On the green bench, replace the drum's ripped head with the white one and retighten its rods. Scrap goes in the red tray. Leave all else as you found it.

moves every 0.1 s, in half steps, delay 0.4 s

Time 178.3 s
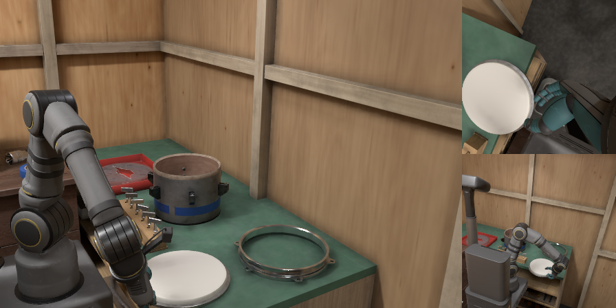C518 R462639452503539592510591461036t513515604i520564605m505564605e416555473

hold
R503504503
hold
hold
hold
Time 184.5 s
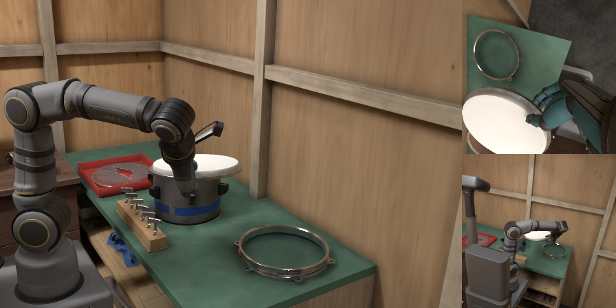C518 R482589492499535594503594466015t513523604i521550605m505550604e405553480

R522474648494476498500
R517486650494474500500
R513496649494472500500
R507516647492470499500
R499534640492466498500
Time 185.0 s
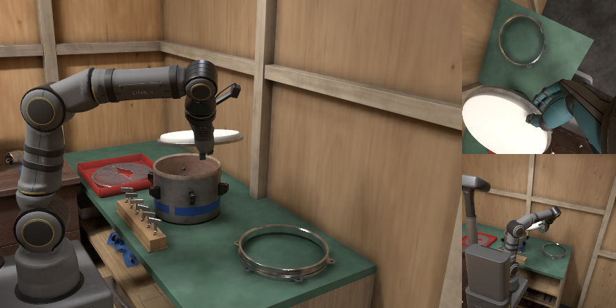C518 R487580520485539591509592462015t513523604i521550605m505550604e414554484

R483562617490462497500
R472584588490462499500
R471588550492468499500
R477578524
R487552506498490499500t504529488i497486494m499491496
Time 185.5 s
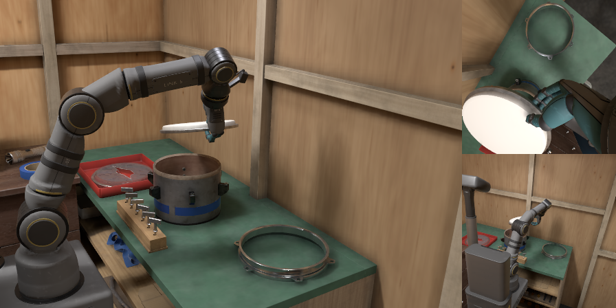C518 R488582549467545583518589459015t513523604i521550605m505550604e427559494

hold
hold
hold
hold
hold
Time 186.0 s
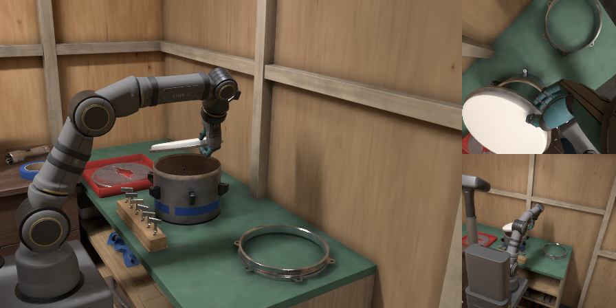C518 R483597557453548574526587459015t513523604i521550605m505550604e427560496

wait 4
R499506496493500496500
R498516493488500492500
R497526489486500491500
R500532485490498493500
R506526481
R511518480502500501500
